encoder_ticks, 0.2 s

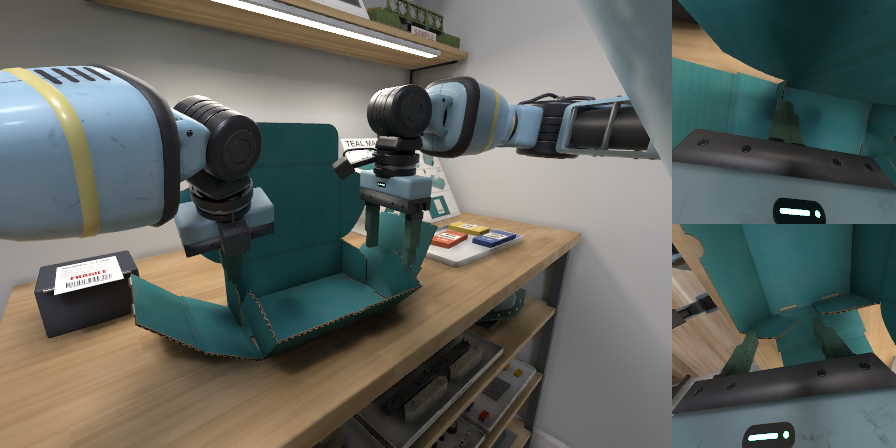R joints 119 45 -85 117 89 -94 -8, 460 -184 913, 4 -1 -100, 98 -17 4, 77. L joints 114 23 -83 99 64 -78 67, 580 30 902, 41 -18 -89, -19 -98 11, 0. Torso joints 365. Base. Camera 166 203 1086, 71 -65 -26, -68 -73 -1
3406,2555,1085,3375,3064,974,1954,77,3340,2313,1100,3171,2775,1159,2808,0,365,0,0,2048

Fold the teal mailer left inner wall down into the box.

3397,2536,1077,3302,3045,985,1901,76,3336,2310,1096,3163,2777,1160,2803,0,365,0,0,2048
